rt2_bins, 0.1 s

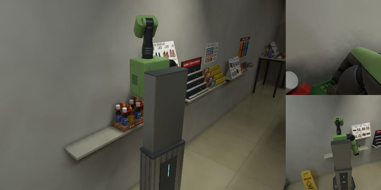R 485 -248 229, 36 -28 -89, 93 13 34, 0, tips 16 42 124, 16 54 125, 6 45 63, -10 43 55. Base. Camera -849 740 844, 73 -58 -36, -62 -79 2

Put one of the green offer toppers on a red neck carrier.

0 128 128 127 128 128 128 255 128 127 128 128 130 128 128 128 128 128 128 128 128 128 128
